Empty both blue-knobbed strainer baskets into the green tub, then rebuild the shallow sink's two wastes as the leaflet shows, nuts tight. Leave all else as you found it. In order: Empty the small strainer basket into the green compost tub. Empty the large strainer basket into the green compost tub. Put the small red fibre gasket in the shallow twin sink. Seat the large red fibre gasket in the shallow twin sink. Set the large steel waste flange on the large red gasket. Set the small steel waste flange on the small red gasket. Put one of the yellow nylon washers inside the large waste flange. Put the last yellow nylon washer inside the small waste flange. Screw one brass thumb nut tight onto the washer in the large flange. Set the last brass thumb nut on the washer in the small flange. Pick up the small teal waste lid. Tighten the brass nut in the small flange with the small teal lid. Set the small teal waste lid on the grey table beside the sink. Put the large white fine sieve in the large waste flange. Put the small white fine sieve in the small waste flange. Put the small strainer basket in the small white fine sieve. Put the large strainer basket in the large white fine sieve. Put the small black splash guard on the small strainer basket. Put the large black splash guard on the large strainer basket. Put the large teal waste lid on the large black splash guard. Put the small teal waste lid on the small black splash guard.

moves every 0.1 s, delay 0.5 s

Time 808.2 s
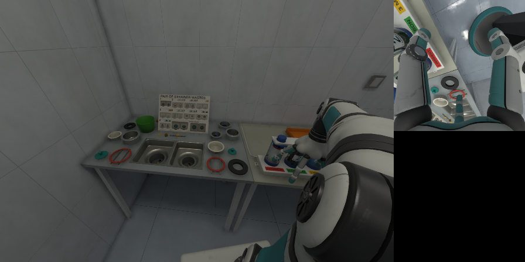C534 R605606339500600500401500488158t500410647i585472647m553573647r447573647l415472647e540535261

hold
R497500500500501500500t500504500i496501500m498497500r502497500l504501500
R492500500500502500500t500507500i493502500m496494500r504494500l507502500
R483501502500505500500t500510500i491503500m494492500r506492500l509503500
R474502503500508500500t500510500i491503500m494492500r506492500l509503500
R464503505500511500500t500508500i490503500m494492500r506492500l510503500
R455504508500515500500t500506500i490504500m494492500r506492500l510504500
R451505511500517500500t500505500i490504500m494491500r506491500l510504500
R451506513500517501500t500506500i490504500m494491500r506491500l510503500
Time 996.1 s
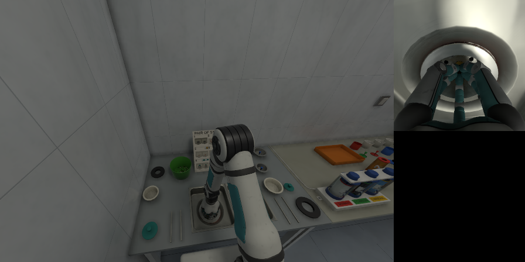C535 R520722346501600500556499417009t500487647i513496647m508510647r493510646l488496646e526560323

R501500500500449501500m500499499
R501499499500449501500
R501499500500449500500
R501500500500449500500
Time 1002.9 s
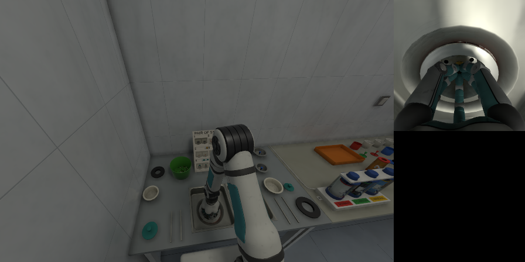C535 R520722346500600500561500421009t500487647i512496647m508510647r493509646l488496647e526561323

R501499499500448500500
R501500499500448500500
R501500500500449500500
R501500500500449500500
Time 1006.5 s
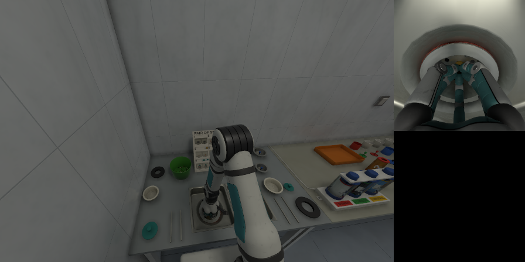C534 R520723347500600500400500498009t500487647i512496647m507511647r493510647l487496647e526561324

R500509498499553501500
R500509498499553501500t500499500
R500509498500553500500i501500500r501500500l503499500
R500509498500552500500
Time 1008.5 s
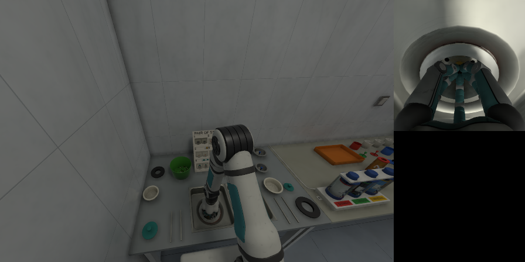C534 R520723347501600500569499428010t500487646i513496647m508510647r494510647l489497647e525561325

R500508500l501496500
R500504500
R500498500t500498500i501498500m500501500r496501501l497496500
R500489499t500494500i505497500m503504500r494505500l493497500
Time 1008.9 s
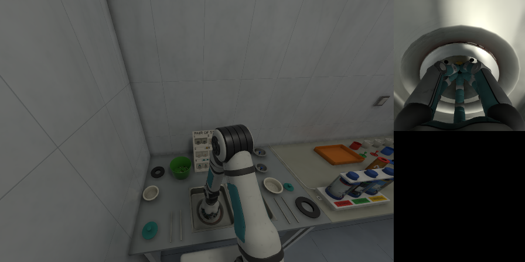C534 R520723347501600500560500420010t500487646i513496647m508510647r494511647l489497647e525561324

R500479499t500492500i509497500m506507500r495508500l490498500
R501474499t500493500i509498500m506507500r497508500
R501475499
R501482499l497500500
R501489500
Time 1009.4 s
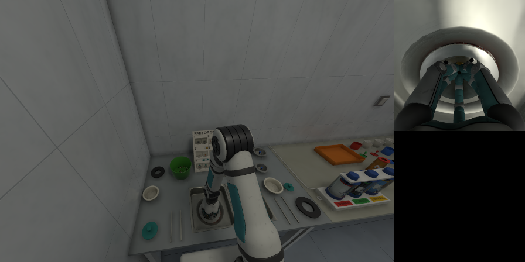C535 R520723346501600500560500420010t500486647i512496647m507511646r491510647l489494647e526561323

hold
hold
hold
hold
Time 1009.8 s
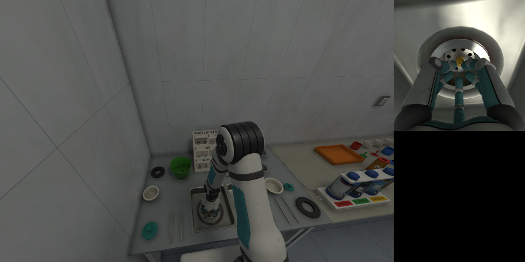C535 R520713346500600501559500420028t500478647i520493646m512517646r487518647l479492646e528553315

hold
hold
hold
hold
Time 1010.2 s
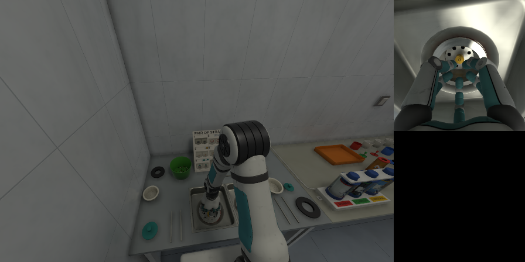C535 R520710346500600500559500420029t500477647i522493647m513518646r487519647l478493646e529551313

R500500499
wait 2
R501495500500498500500t500501500i499500500r500499500
R501490500500496500500l501501500
R502483502500494500500
R501478505500491501500
R501477509500487500500
R502477514500485500500
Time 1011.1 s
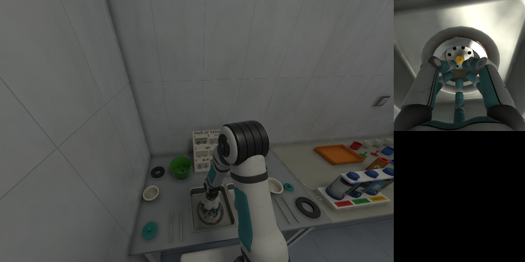C535 R520710346501600500559500419029t500477647i522493647m513518646r487519647l478493646e528552313

R502481518500484500500
R501485520500483500500
R501487522500483500500
R502488523500484500500
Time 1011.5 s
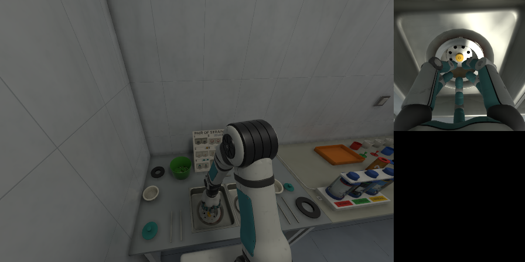C535 R520704348500600500567500426028t500478647i521493647m513518646r487518647l479493646e530548308

R502489523500484500500
R501489523500483500500
R501489523500483500500
R502489523500484500500
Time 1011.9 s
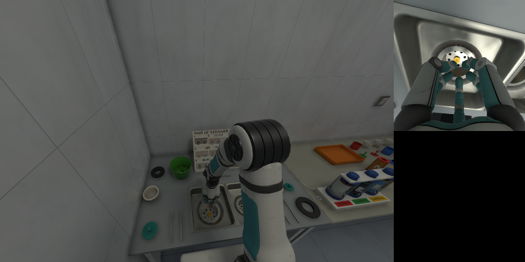C535 R520696354500600500581500441028t500478647i521493646m513518646r487518647l479493646e532545304

R502489523500484500500
R502489523500483500500
R502489523500483500500
R501489523501484500500
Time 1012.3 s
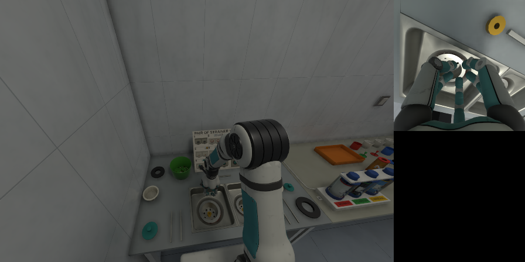C535 R520690366500600500594500467028t500478647i521493646m513518646r487518647l479494646e533546306

R501489522501484500500
R501490520500485500500
R502493517500488501500
R502498513500491501500
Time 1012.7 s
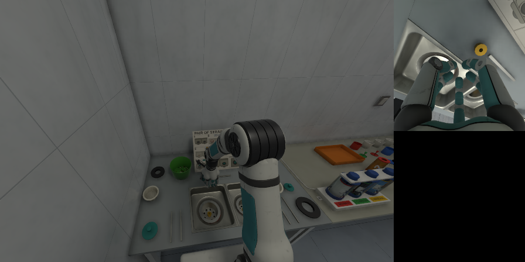C535 R521686376500600500600500492028t500478647i521493646m513518646r487518647l479494646e533548309

R501502507500494500500
R501505503
R501504500
hold
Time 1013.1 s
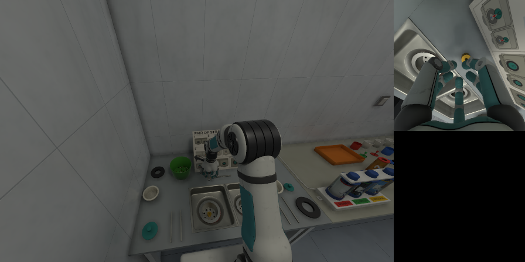C535 R521681386500600500599500517028t500478647i521493646m513518646r487518647l479494646e534550312

hold
hold
hold
hold
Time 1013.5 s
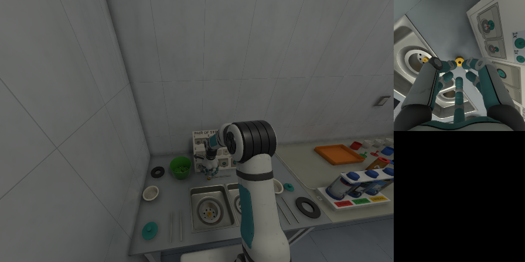C535 R521682390500600500596500526028t500478647i521493646m513518646r487518647l479494646e534552315

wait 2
R501504499
R501510499
R501515499
R501518499
R501516499
R501511499
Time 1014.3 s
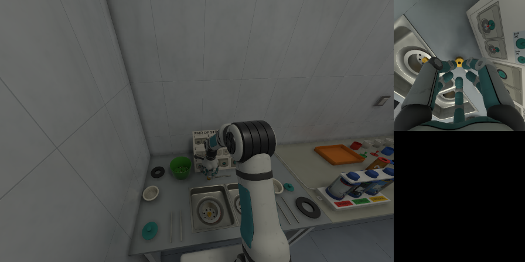C535 R521683390500600500597500526028t500478647i521493646m513518646r487518647l479494646e534552315

R501504499
hold
Rt500502500i499501500m499499500r502499500l501500500
Rt500505500i495502500m498496500r504496500l504501500
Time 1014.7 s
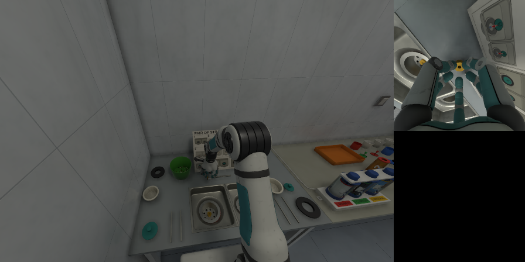C535 R521689390500600500597500526028t500478647i521493646m513518646r487518647l479494646e533555318

Rt500505500
Rt500505500i495501500m497496500r503495500l504501500
Rt500505500i495501500m497496500r503495500l505501500
R501500499t500501500i499500500m497496500r500499499
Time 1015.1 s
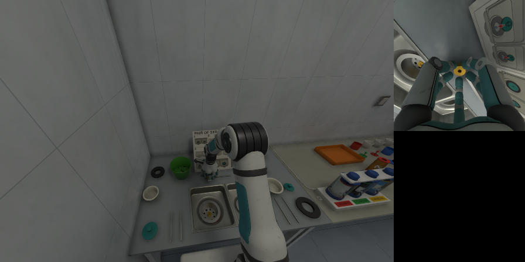C535 R521692390500600500597500526028t500478647i521493647m513518646r487518647l479494646e533556320

Rt500499500m497496500l505502500
Rm496495500l505502500
Rm496495499l506502499
Rm495494499l507503499
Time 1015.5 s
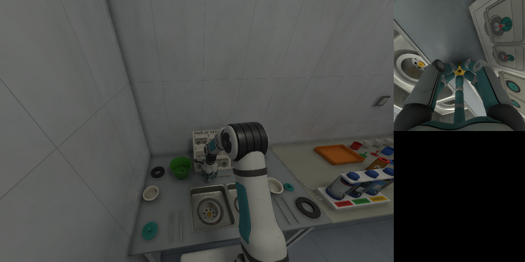C535 R521692390500600500597500526018t500484647i517495647m511514647r490514648l483495647e533556320

R501502499m494493498l508503498
Rm493492500l509504499
Rm494492500l511504500
Rt500513493i483506490m487483485r510487491l522508486
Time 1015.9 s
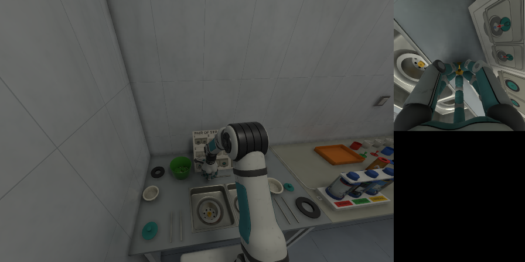C535 R521692391500600500597500526016t500484647i516495647m510512648r490513646l485495648e533556320

Rt500525483i468511475m478470465r519474476l536513466
Rt500530476i462513463m471463447r523468464l543516447
Rt500520485i472508475m473466459r513482481l539515459
Rt500513490i480506484m477471470r508489489l533513470
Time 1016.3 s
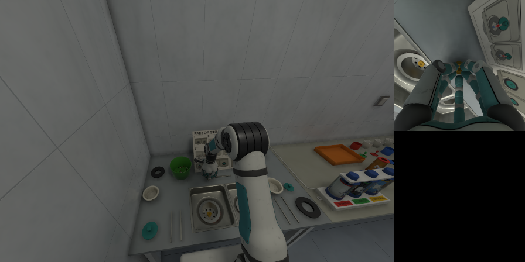C534 R521691391500600500597500526014t500484647i516495647m507509651r490514646l487495650e533556320

Rt500508495i487505491m481478479r504495496l526511480
Rt500502498i496502497m486485487r499501501l518508487
Rt500495502i504500502m492492494r494508505l509505494
Rt500495502i505500503m493493495r493508506l508504495
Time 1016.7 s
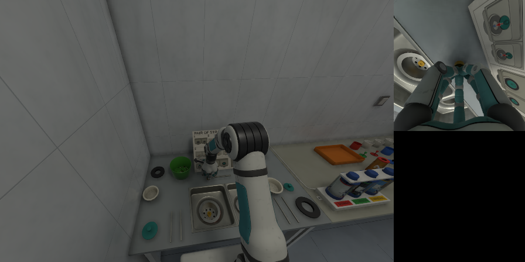C534 R521691391500600500597500526000t500492642i508499642m509509650r498502638l489494650e533556320

Rr495507504
Ri503501501m493493495r498503502
Rt500511493i486506489m483479482r509488490l525510482
Rt500522484i472511474m475467465r518475476l539515465
Rt500526479i467512466m471462452r521472468l545517452
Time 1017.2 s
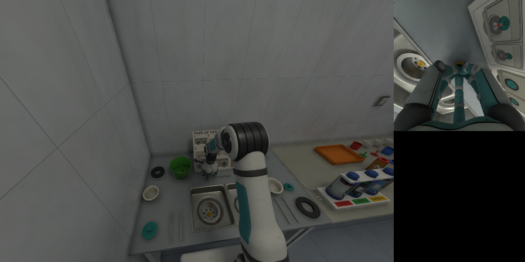C535 R521691391500600500597500526006t500489644i510498643m509510649r495506641l488494649e533556320

Rt500518486i475510477m473466461r513483482l540515461
Rt500512492i483508486m477471471r508490490l534514471
Rt500506496i490506493m481477480r504496496l526512480
Rt500500499i498504499m486484488r499503502l518509488
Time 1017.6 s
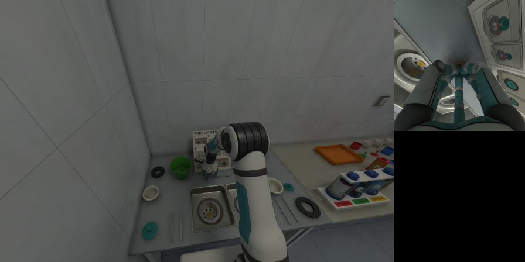C535 R521691391500600500597500526003t500491642i509498642m509509649r496505640l488494649e533556320

Rt500494503i507501504m492492494r494509506l509505495
Rt500494503i508501504m493493495r494509506l508505495
Ri507502503r496507504
Rt500504498i497505497m488486490r503497498l516507490
Rt500517489i479509483m479473474r514481484l532512474
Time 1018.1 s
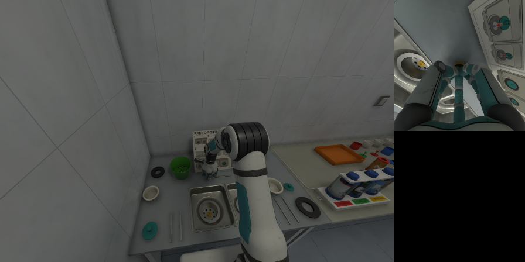C535 R521691391500600500597500526001t500492642i508499641m509509649r497503638l488494649e533556320

Rt500527480i467513467m472463455r521471469l544517456
Rt500522482i469513467m471462452l545517452
Rt500516488i477511478m473466462r511484483l540516462
Rt500510493i484509486m477471471r507489490l533514472
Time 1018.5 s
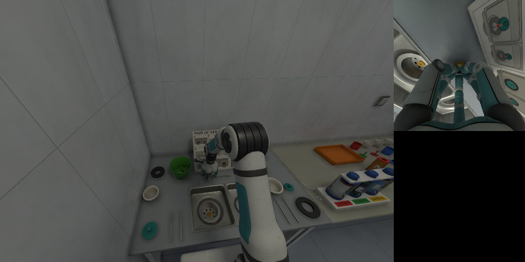C535 R521691391500600500597500526011t500486644i514498645m508510649r492511644l488494649e533556320

Rt500504497i492507493m481477480r503496496l526512480
Rt500498501i499505499m486484488r498502502l518509488
Rt500492504i507502504m492492494r494509506l509506495
Rt500492504i508502504m493493495r494510506l508505495
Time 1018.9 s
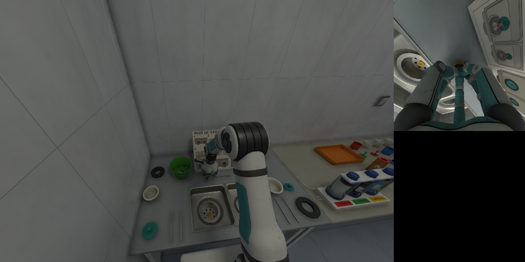C535 R521691391500600500597500526000t500493640i509499641m509509649r499503638l489494649e533556320

Rr495507504
Rt500502498i496505497m489486490r502497498l516508490
Rt500517489i478509482m479473474r513481484l532513475
Rt500527480i466513466m472463455r521471469l543517456
Ri468513467m471462453r517476473l544518453
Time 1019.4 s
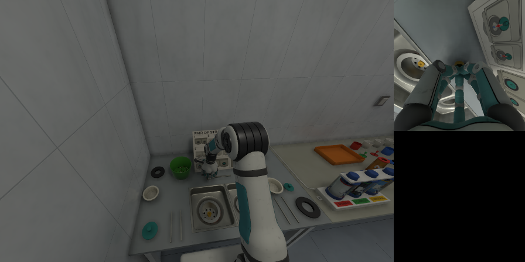C535 R521691391500600500597500526007t500489643i513498644m509510649r495508642l488494649e533556320

Rt500514489i477512477m474465461r511484484l540517462
Rt500508494i484509486m478470471r507490491l533516472
Rt500502498i491507493m482476480r502496497l526514481
Rt500496502i499505499m487484488r498503502l517511488
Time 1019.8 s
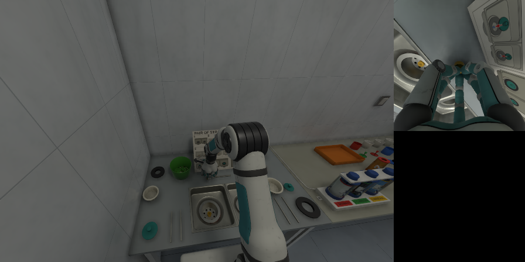C535 R521691391500600500597500526000t500493640i512500643m508510649r498504638l488494649e533556320

Rt500490505i507502504m493491495r493510507l508508495
Rm494492495r493510507l507507495
hold
Rr498503502l508507495
Rt500511493i484507488m483478481r510486489l525513481
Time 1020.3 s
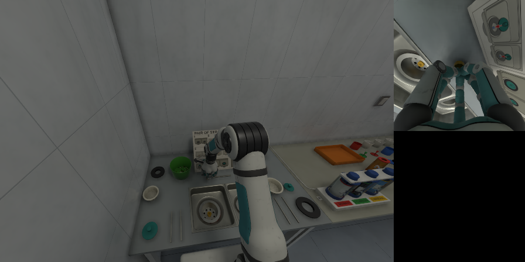C535 R521691391500600500596500526000t500493640i510499642m508510649r499504638l489492648e533556320

Rt500522484i469511473m475466464r519473474l538519464
Rt500525480i466512466m472462453r521471468l543521454
Rt500514489i474510475m475465461r511484484l540520461
Rt500507495i482508484m480469471r507490491l533519471
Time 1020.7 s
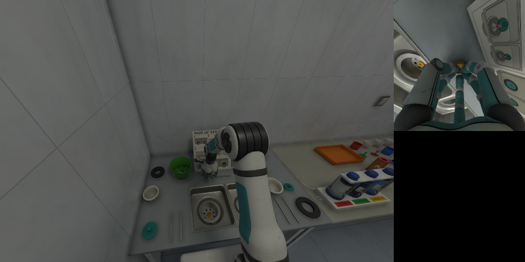C535 R521691391500600500597500526013t500485644i516500645m507510649r492513644l488492648e533556320

Rt500501499i489505491m484475479r503497497l526516480
Rt500495502i497503497m489482487r498503502l518513487
R501501498t500490505i505500503m494490494r494510507l509510494
Rt500489506i506500504m495492496r493512508l507509496
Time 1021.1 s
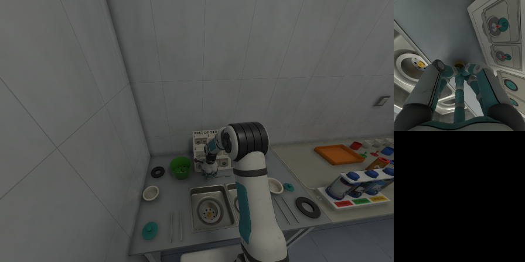C535 R521691391500600500597500526000t500493639i511501642m506510648r499503637l489490648e533556320

R501498498i505500503m495492495
R501494498r498506503
R501491499t500508496i490504493m488483487r506492494l518510488
R501490499t500522487i474509479m479471471r516477480l534514471
R501493499t500530478i465512464m473462453r522470466l543519453
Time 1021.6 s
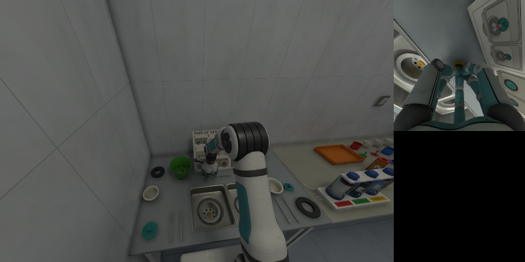C535 R521691391500600500597500526002t500490640i512501642m506511648r497504638l489490648e533556320

Rt500521484i469511468m473463454r517479475l543519454
Rt500512491i477509479m477466464r510488487l537519464
R501499499t500506496i484506488m482471474r506493494l531518474
Rt500499500i494503496m490478484r503501500l522511483
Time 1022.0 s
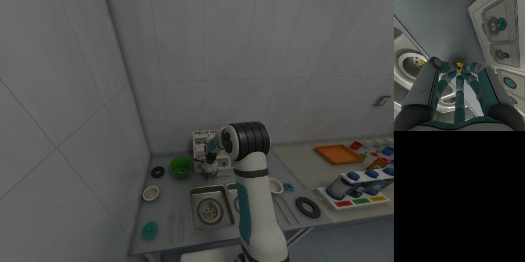C535 R521689390500600500597500526013t500483644i516500645m507509648r493512644l489493649e533555318

Rt500494504i502500502m495486492r499508506l514506491
Rt500481508i515496508m502495500r490520512l502502500
Rt500486507i511497507m499493501r492517511l506503502
R501500499i507498505r492515510l507503501
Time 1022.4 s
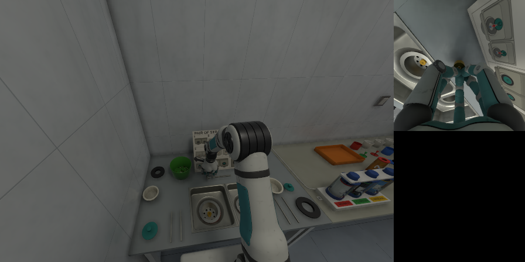C535 R521688390500600500597500526000t500494638i509503640m501510647r498502636l491493647e533554318

R501503499i499499501
R501506499t500501500i496499500r500501501
R501507500t500502500i494499500r500499501
R501506500t500503499i494499499r501498500
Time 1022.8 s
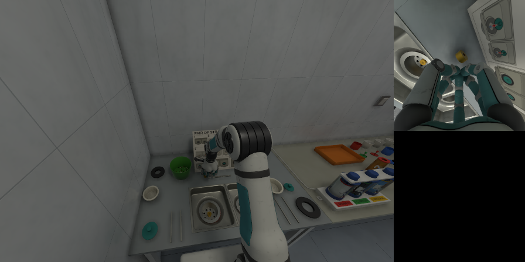C535 R521688390500600500597500526003t500486642i513501643m503510648r498503637l491496648e533554318

R501503499t500503500i494500499r501497500
Rt500501500i504497499m502503500r499500500l496500499
Rt500497500i508496499m510515499r496503500l483495498
Rt500497500r497503500
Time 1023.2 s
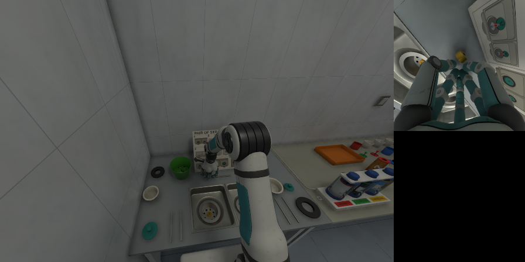C535 R521689390500600500597500526018t500477647i519499647m503506650r490518646l493497651e533555318

Rm507510497l489496497
Ri502499501m504504498
Rl499500499
Rt500501500
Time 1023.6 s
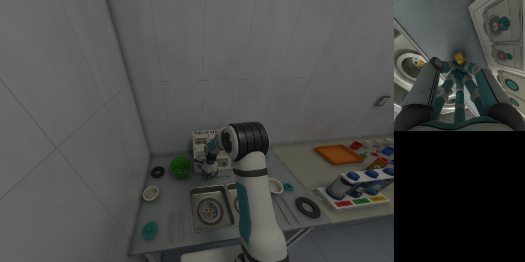C535 R521691390500600500597500526014t500480646i515498647m503506650r490516647l493497650e533556319

Ri499499500
Rm501500500r500499500
hold
hold
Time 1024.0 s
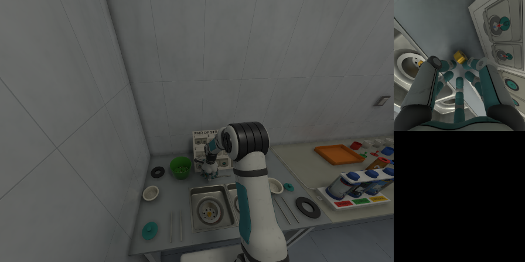C535 R521691390500600500597500526028t500477646i522494647m511518647r487519647l480493647e533556319

hold
R501494499
R501488499
R501480499
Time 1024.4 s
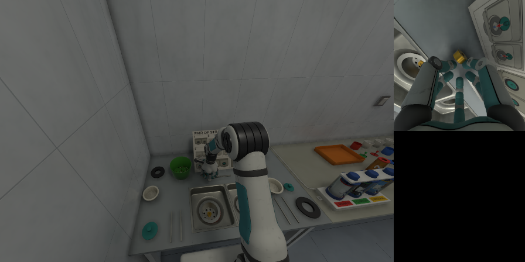C535 R521691390500600500597500526028t500478646i522494647m512518647r487518647l480493647e533556319

R501475499
R501478499
R500488500500499500500
R500499500
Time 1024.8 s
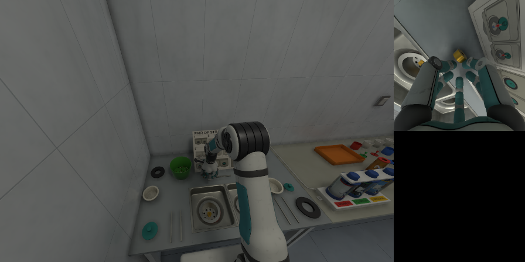C535 R521690390500600500597500526028t500478646i522493647m513518647r487518647l480493647e533555319

R501506500
R501505499
hold
hold
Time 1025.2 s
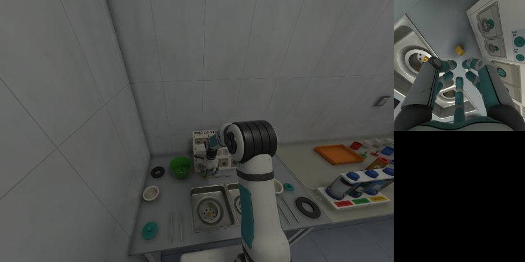C535 R521681390500600500596500526028t500478646i522493647m513518647r487518647l480493647e534552314

hold
hold
hold
hold
